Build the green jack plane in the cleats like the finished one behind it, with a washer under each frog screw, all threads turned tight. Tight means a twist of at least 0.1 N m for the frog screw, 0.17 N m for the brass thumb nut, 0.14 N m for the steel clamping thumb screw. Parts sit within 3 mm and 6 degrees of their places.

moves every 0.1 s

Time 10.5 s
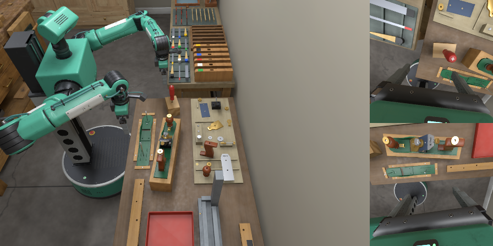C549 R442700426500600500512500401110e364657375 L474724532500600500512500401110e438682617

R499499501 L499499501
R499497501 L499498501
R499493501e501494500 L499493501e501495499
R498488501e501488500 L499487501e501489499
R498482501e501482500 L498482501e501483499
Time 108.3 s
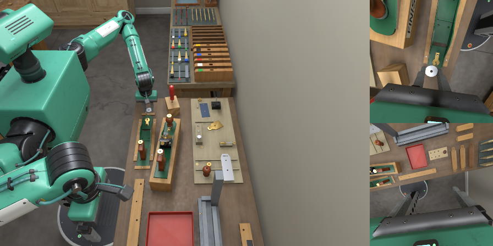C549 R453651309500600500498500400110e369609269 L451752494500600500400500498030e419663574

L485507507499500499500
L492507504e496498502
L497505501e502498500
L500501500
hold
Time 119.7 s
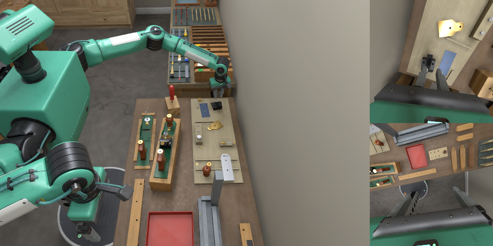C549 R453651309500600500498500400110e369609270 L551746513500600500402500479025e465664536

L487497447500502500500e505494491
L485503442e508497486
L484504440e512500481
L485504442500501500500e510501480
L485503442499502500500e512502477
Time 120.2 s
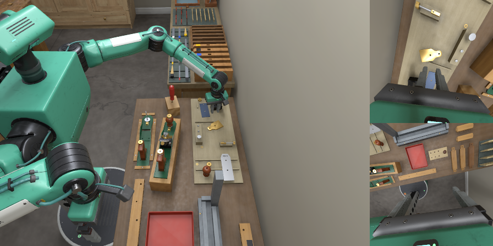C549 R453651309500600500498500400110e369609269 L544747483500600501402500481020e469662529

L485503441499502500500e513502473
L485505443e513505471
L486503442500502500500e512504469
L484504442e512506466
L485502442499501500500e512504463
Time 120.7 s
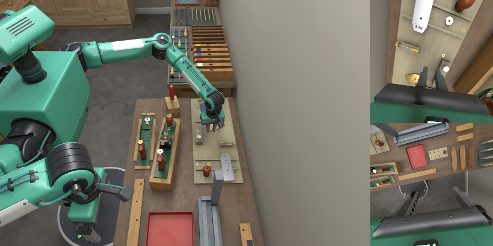C549 R453651309500600500498500400110e369609270 L536749450500600501401500484020e475663514

L485504442499501500500e511506460
L485505443500502500500e508508460
L485503442e508508455
L486503446500501500500e505507457
L487503452499501500500e503506461
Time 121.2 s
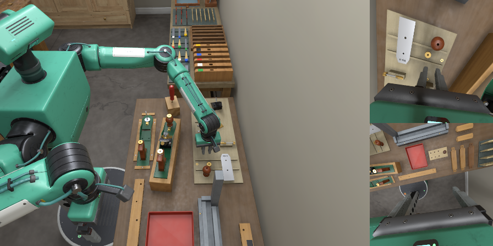C549 R453651309500600500498500400110e369609270 L529752419500600501401500487020e480666492

L490502464499501500500
L493501477
L496500488
L498499496
hold
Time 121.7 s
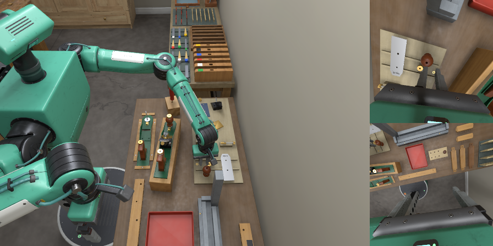C549 R453651309500600500498500400110e369609270 L526753407499600500401499487020e480668482

hold
hold
hold
L498498502
hold
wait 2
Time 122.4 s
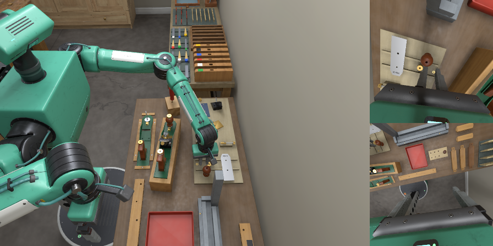C549 R453651309500600500498500400110e369609270 L526753407500600500401500488020e480668482

B499504498
B496516492
L499499502 B493531485
B491544479
B490550477
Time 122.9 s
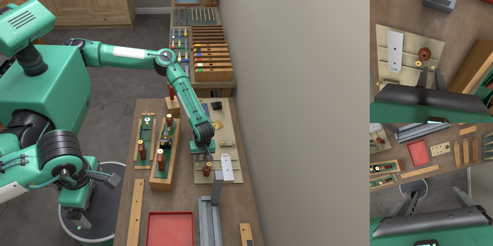C549 R444651320500600500493500400110e360608281 L522753413500600500400500492020e480668490

B489550477
B491541480
B494528486
hold
hold
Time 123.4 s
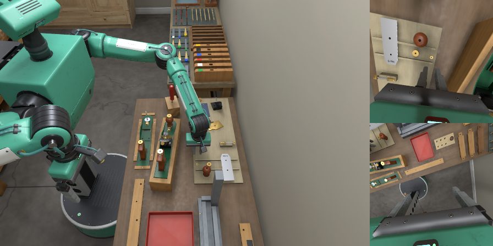C549 R437651332500600500488500401110e349609300 L519753422500600500400500498020e481668501

hold
hold
hold
hold
hold
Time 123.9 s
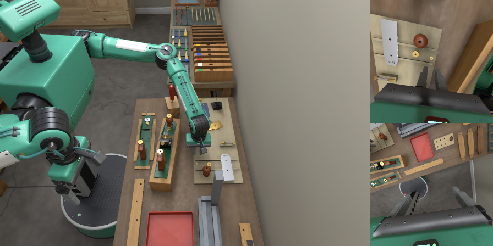C549 R436651331500600500488500401110e349609300 L519753421500600500400500497020e481668501

hold
hold
hold
L499510501
L499521501
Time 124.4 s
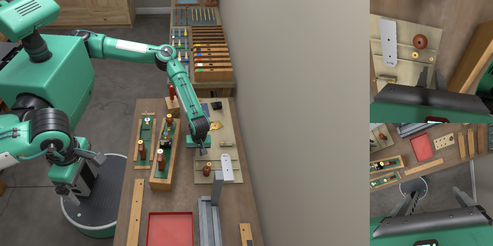C549 R436651331500600500488500401110e349609300 L519756421499600500400499497020e481669500

L499529500
L499531499500501499500
L499525500
L499516501
L498506501
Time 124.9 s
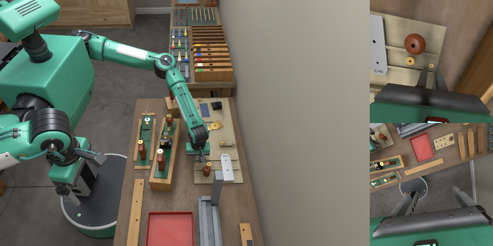C549 R437651331500600500488500401110e349609300 L519769420500600500400500498020e479678497

L499501501
Le500498496
hold
hold
hold
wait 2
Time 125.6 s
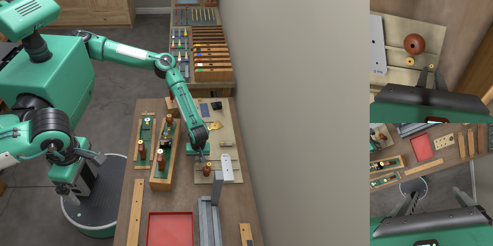C549 R437651331500600500488500401110e349609300 L519769420500600500400500498020e479678496

hold
hold
L499508502
L499516503
L499515502
L499508501
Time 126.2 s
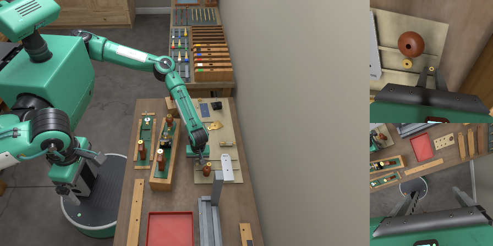C549 R437651331500600500488500401110e349609300 L519775421500600500400500498020e478681495

L499503501
hold
hold
L499500502499500501500
hold
L499500502500500500500
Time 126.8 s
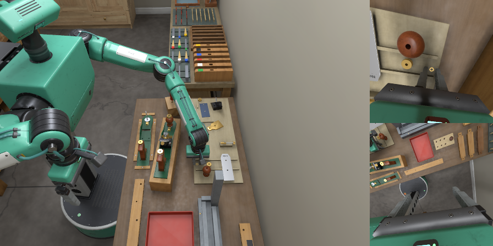C549 R437651331500600500488500401110e349609300 L519775421500600499400500498020e478682496

hold
L499500501500500500487
hold
hold
hold
L499498501
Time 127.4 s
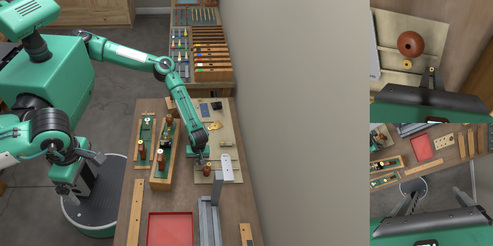C549 R437651331500600500488500401110e349609300 L519775421500600500400500498010e478682495

L499487502
L499473504500501500500
L496458511500505500500e508472518
L493448517500508500500e509465525
L492443520500509501500e507465528
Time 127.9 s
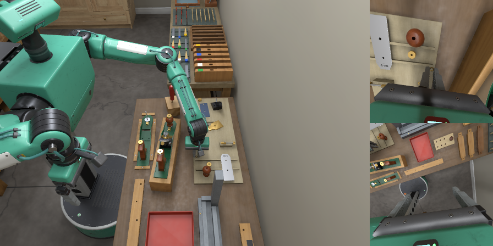C549 R437651331500600500488500401110e349609300 L518759425500600500400500505010e481670504

L492443521500510501500e504466529
L492443522500511500500e502466529
L493446524500511500500e499468530
L498455529500511501500e497474530
L505464536500513501500
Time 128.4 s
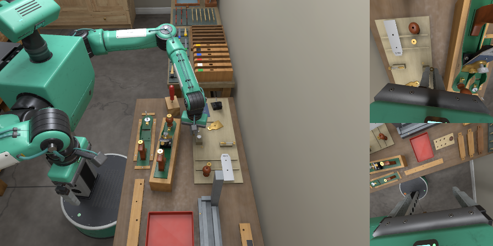C549 R437651331500600500488500401110e349609300 L515730437500600499403500524010e481652521

L512480545500515500500
L517490551500516500500
L520497555500516500500e491499536
L522499556500516500500
L522499556500517500500
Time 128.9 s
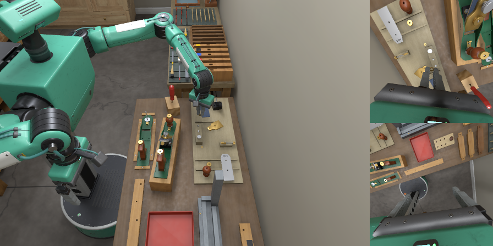C549 R437651331500600500488500401110e349609300 L524725464500600499414500552010e477650542

L522499556500517500500
L522499557500517499500e489501527
L522500557500517500500e488500525
L522502556500517500500e491503519
L523506552500517500500
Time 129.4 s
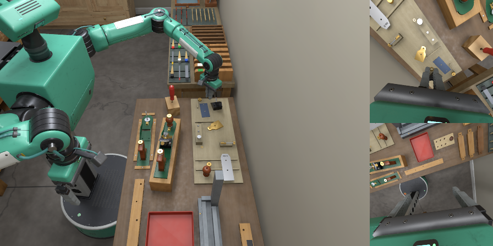C549 R437651331500600500488500401110e349609300 L536725494499600499435500576010e470652557

L524515546500516499500
L525524539500514499500
L527534532501513499500
L528541527500513499500e509524481
L529546525500513499500e512529473
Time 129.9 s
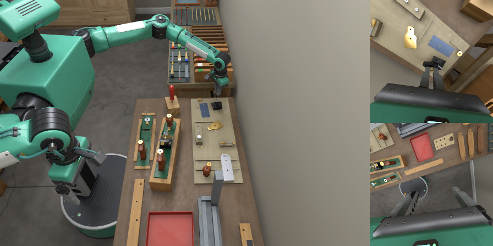C549 R437651331500600500488500401110e349609300 L551740514499600499458500591010e471662555

L527545523500512499500e512532468
L518543516500509499500e510530469
L511538509500505499500e507528471
L504528503500502499500
L500518501
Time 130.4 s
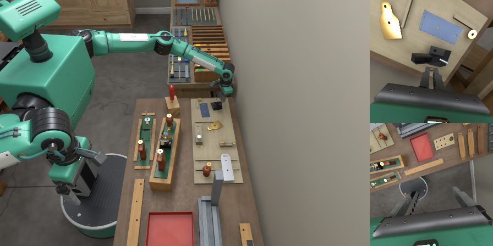C549 R437651331500600500488500401110e349609300 L560762522499600499470500596010e475676542

L499508500
hold
hold
hold
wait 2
L498499499
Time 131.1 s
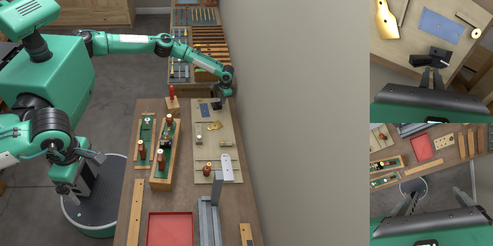C549 R437651331500600500488500401110e349609300 L560764522499600499471500596010e475678541

hold
hold
hold
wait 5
L495501500501500499500
L492504499
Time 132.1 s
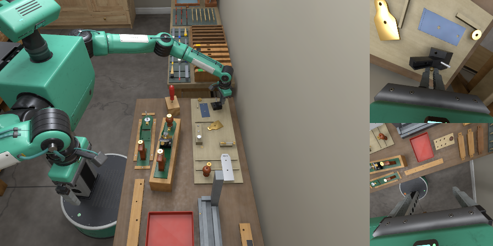C549 R437651331500600500488500401110e349609300 L559765522500600500471500596010e474678542

L493506499
L497506500
L499503500
hold
hold
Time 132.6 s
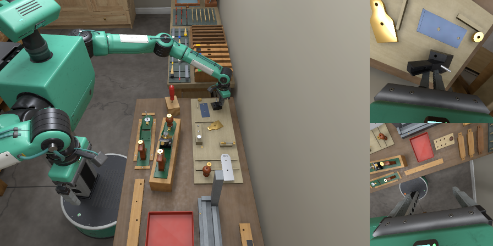C549 R437651331500600500488500401110e349609300 L558767521500600500471500596010e474679543

hold
L499501501
L499503501
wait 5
L498501501
hold
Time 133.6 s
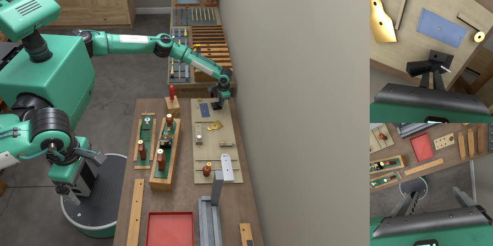C549 R437651331500600500488500401110e349609300 L558768521500600500471500596010e474679543

hold
L499499500
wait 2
L499499501
L499499501500500500510
L499499501500500500508
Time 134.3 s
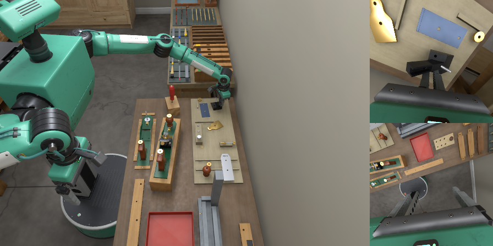C549 R437651331500600500488500401110e349609300 L559768522500600500471500596018e474679542

hold
L498490501
L498478501
L497463499
L495452497
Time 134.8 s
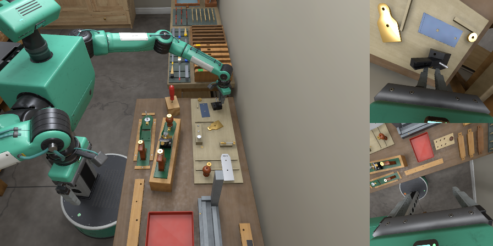C549 R437651331500600500488500401110e349609300 L558760521500600500471500596018e473674547

L488455487e497471516
L478467473500499500500
L468481462500498500500
L463490457500498501505
L462497454500498501500
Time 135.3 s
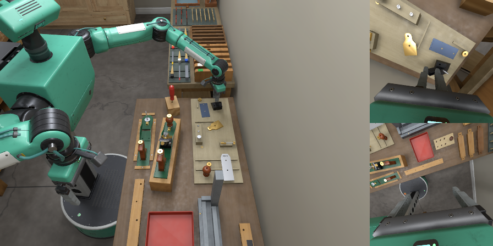C549 R437651331500600500488500401110e349609300 L546744506500600501469499595024e471663556

L462502454499498500500e502497497
L463512456499498500500e503501493
L465520459e505508488
L470525464500499501500e506512484
L474528470500498501500e506516483
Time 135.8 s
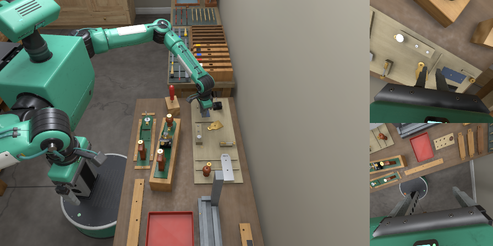C549 R437651331500600500488500401110e349609300 L527752483500600501466499594023e473665551

L484522481e503512489
L492518493e501510494
L498510499e500506497
hold
L499500501
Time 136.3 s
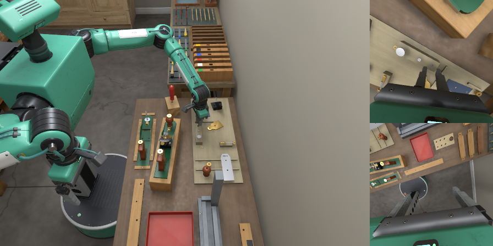C549 R437651331500600500488500401110e349609300 L523761478500600500464500593023e474669548

hold
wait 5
L499500501
L500506501
L500512502499500499500
L500513502
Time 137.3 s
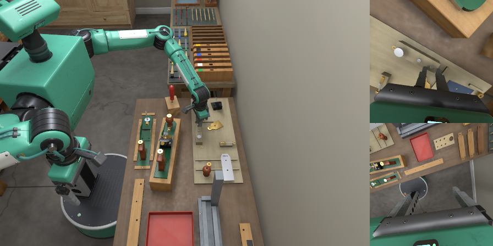C549 R437651331500600500488500401110e349609300 L523763478500600500464500593023e474671547

L500511502
L499507501
L499504501500500500500
hold
hold
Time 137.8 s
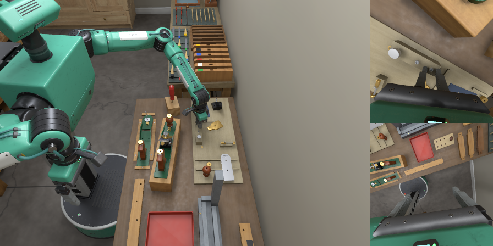C549 R437651331500600500488500401110e349609300 L523767478500600500464500593023e474673547

L499499500
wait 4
L500499501
hold
hold
L499499500
hold
L499499501500500500477
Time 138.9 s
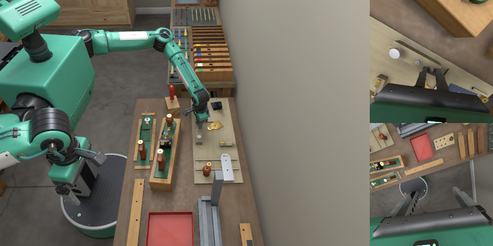C549 R437651331500600500488500401110e349609300 L523767478500600500464500593023e474673547

hold
hold
hold
L499493501
L499481501
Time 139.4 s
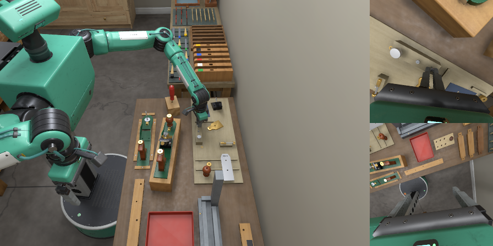C549 R437651331500600500488500401110e349609300 L523765478500600500465500593010e474673547

L500467502e501482505
L501456503e501476506
L506453510e498477510
L514460521500499500500e496482512
L522471531e496488511
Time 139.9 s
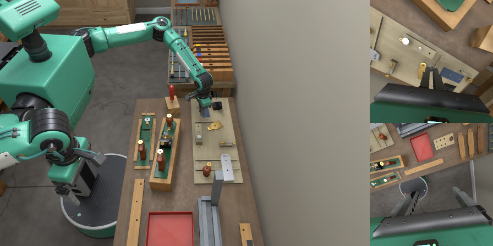C549 R436651331500600500488500401110e349609300 L528744484501600500464501593010e472662553

L528481540500499500500e496494510
L532488544500499500500e496497508
L533494546500498500500
L533500546
L533505545500498499500
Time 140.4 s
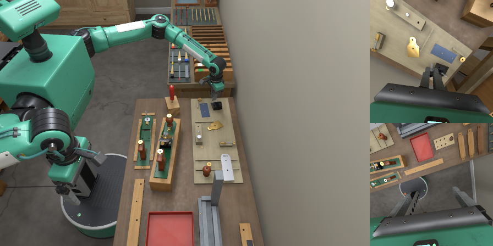C549 R437651331500600500488500401110e349609300 L546740508500600499461501592010e470661557

L532510544
L531515542501499500500e506513484
L524521534501499500500e507515481
L515527521501499499500e506518482
L506527510
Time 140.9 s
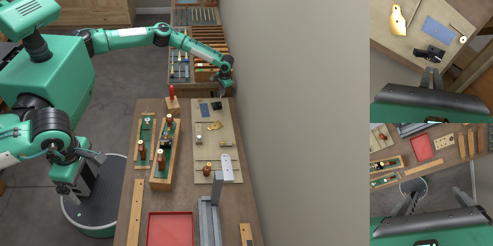C549 R437651331500600500488500401110e349609300 L559751525500600500459500591010e473668551

L501520503
L499511501
hold
L499500499
hold
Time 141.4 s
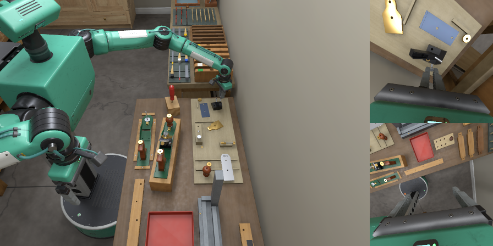C549 R437651331500600500488500401110e349609300 L559756525500600500459500591010e473672549

L499499500
hold
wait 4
L498502494500501500500
L497505488
L497507489500501500500
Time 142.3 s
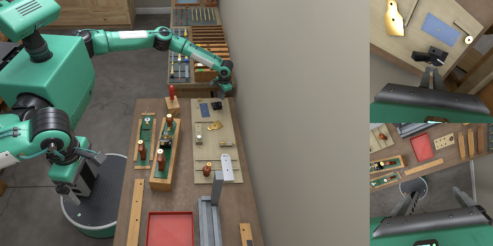C549 R437651331500600500488500401110e349609300 L559757523500600500460500592010e473673548

L498507496
L499505500
hold
hold
hold
L499500501
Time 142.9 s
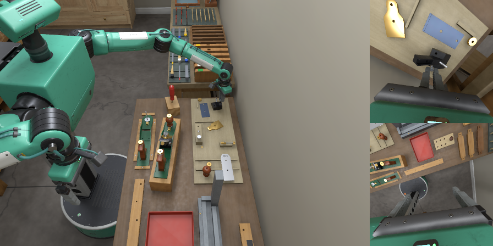C549 R437651331500600500488500401110e349609300 L558760521500600500461500592010e474674547

L499502501
L499504500
L499504500
L499502500
hold
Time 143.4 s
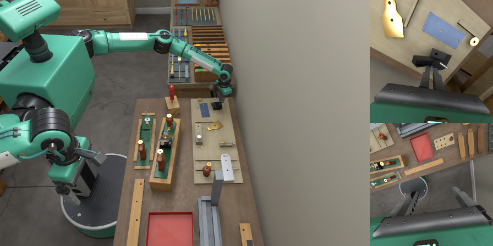C549 R437651331500600500488500401110e349609300 L559762521500600500460500592010e474676546

hold
L498505501
L498510501
L499511500
L499508500
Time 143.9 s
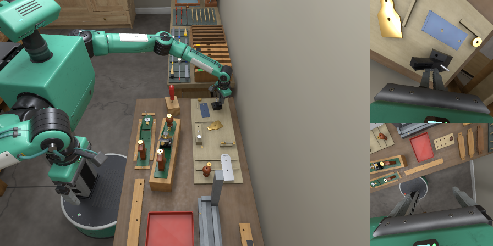C549 R437651331500600500488500401110e349609300 L559765521500600500460500592010e474678544

L499505501
L499503501
hold
hold
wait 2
L499500500
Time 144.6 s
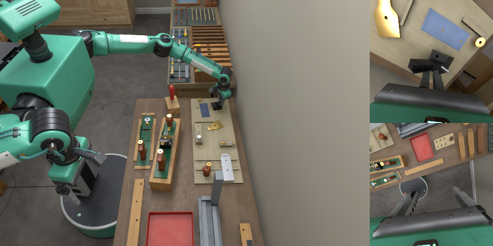C549 R437651331500600500488500401110e349609300 L559767521500600500461500592010e474679543

hold
hold
L499500501499500500510
L499500501499500500508
hold
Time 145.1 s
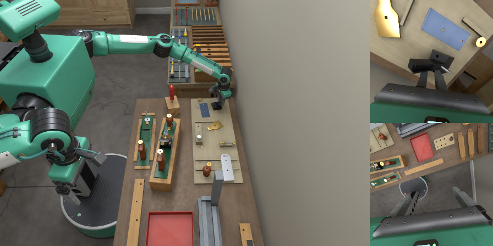C549 R437651331500600500488500401110e349609300 L559767521500600500461500592018e474680543

hold
L498491500
L498479500e500486506
L498466500500499499500e501478511
L498456499500496500500e499476512
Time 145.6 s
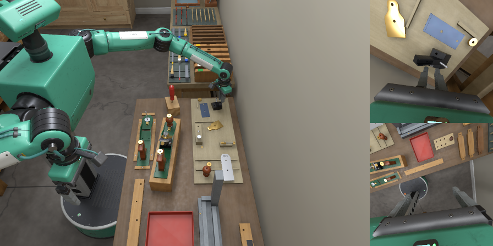C549 R437651331500600500488500401110e349609300 L558757521501600500459501591018e473674547

L496459493500488500500e501479508
L493471486500476500500e501483504
L489486479500465501503
L487497474500457501500
L487502471500453500500e502499494
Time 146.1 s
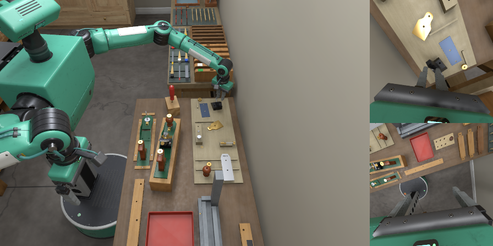C549 R437651331500600500488500401110e349609300 L554747511501600500416500554021e473666551

L487503471500451500500e504497491
L487503471500451500500e504498490
L486503471500451500500e504501490
L486503471499451500500e505500489
L486503471499450500500
